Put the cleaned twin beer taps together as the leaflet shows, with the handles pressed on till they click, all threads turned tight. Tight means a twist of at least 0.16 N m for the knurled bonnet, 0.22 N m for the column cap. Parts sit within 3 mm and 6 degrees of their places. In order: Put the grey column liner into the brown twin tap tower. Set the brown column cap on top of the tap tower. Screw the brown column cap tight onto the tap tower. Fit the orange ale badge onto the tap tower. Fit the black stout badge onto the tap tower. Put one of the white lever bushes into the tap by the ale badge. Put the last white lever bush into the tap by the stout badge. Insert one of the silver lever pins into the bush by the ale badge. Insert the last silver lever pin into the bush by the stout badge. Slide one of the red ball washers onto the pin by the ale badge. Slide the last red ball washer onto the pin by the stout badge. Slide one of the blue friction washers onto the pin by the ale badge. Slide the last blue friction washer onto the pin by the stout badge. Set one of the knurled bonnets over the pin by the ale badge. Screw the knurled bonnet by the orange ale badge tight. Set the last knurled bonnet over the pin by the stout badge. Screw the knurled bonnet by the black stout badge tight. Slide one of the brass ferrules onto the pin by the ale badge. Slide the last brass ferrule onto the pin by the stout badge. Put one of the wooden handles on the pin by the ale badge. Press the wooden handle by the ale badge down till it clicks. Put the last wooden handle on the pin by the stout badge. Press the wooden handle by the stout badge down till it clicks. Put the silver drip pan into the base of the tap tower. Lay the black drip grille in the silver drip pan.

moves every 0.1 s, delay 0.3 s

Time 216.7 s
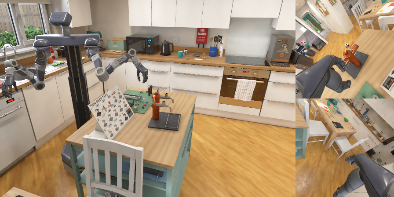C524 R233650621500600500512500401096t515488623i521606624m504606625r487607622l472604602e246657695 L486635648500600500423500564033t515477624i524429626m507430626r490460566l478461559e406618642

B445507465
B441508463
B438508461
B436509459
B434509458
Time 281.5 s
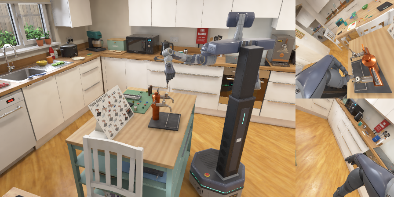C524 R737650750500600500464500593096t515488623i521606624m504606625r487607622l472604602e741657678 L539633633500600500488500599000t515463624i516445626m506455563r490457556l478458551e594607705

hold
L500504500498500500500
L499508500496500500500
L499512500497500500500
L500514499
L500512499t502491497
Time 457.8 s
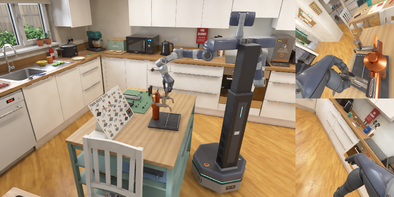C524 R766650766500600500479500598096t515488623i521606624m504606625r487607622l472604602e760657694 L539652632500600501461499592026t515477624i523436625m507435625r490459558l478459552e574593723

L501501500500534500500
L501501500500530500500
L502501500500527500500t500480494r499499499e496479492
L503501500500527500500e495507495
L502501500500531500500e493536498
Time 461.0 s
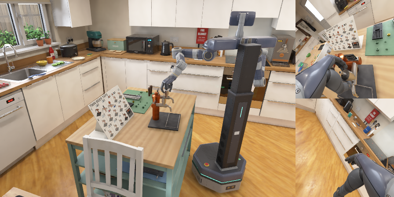C524 R766650766500600500479500598096t515488623i521606624m504606625r487607622l472604602e759656694 L539652632501600501586499551041t515481624i524425625m507425626r490459565l478460558e569590717

L500499498499468500500
L499499498499469500500
L499499499500468500500e507525507
L500499499500464500500e507552504
L501500499499461500500e502550496
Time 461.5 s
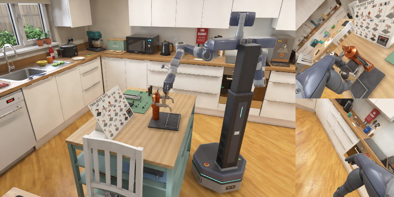C524 R766650766500600500479500598096t515488623i521606624m504606625r487607622l472604602e760657695 L539652632500600501537499593041t515481624i524425625m507425626r490459566l478461560e577583726

L501501499500458500500
L501500498501454500500
L501499498500452500500e476501473
L501499498500452500500
L501500499501452501500e473485466
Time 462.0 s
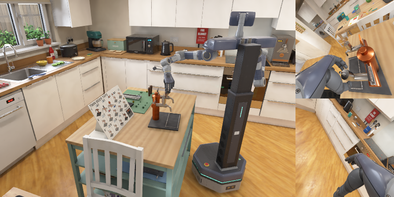C524 R766650766500600500479500598096t515488623i521606624m504606625r487607622l472604602e760657694 L539652633500600501463499593041t515481624i524425625m507425626r490459566l478461560e574601722

L501500499501452501500
L501499500501453500500e477485460
L501499499500454500500e480478460
L500499499500469501500
L501499499501488501500
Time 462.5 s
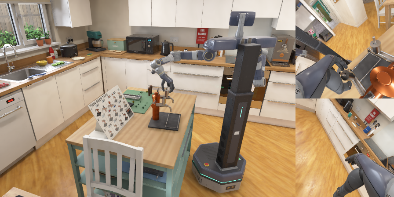C524 R766650766500600500479500598096t515488623i521606624m504606625r487607622l472604602e760657694 L539652633500600500404500528041t515481624i524425625m507425626r490459566l478461560e561596702

hold
hold
hold
L501500499500500500500
Lt500496501i499505500m500506500e500497500
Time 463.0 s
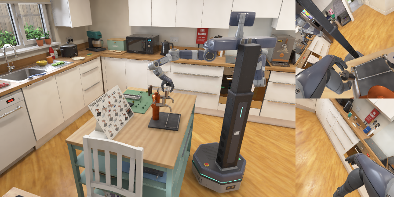C524 R766650766500600500479500598096t515488623i521606624m504606625r487607622l472604602e760657695 L539652633499600500400499500041t515481624i524425625m507425626r490459566l478461560e558592695

hold
Lt500496500i500505500m500506500
Lt500495500i500505500m500506500
Lt500499500i500505500m500506500
Li500505500m500506500
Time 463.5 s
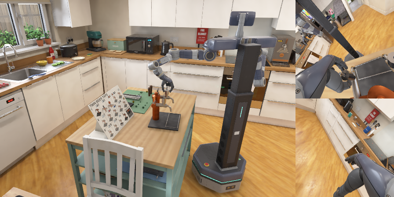C524 R766650766500600500479500598096t515488623i521606624m504606625r487607622l472604602e759656694 L539652633499600500400499500033t515478625i523430625m507430626r490459566l478461560e558591695

Li500506500m500501500
Lt500490498i500503499m499504498r500500499
L500500499t501481495i499505498m499507496r500500497l501500498
Lt501479494i499506497m499509496
L501500499500508500500t501483496m500508497r500500497l501499497
L501499499500526500500i499507498r500500497l501500497e508504522
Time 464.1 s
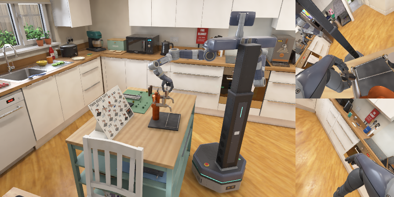C524 R766650766500600500479500598096t515488623i521606624m504606625r487607622l472604602e759656694 L539652633499600500400499500027t515476625i524434625m506434626r490459565l479461559e558591695

L501499499500541500500r500500497
L501500499500547500500r500500497l500500498e521508541
L501500499500547500500r500500497l500500498e525504542
L501500498500547500500t500482495i499508498m500509496l500500498
L501500498500547500500t500480495i498509498m500510496r500499497l500499498e525499533
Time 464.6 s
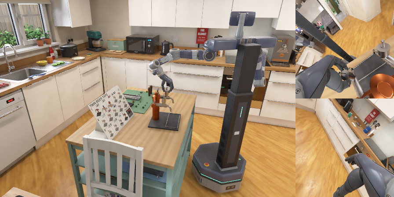C524 R766650766500600500479500598096t515488623i521606624m504606625r487607622l472604602e759656694 L539652633499600501410499543026t516475624i524434625m506434625r490460561l479461555e564594708

L501500499500548500500t500478494i498510498m500511496l500499498
L501500499500546500500i498510497e519485522
L501500499500540500500r500499498l500499499e511474513
L500500499500536500500l500499499e504461504
L500500499500533500500
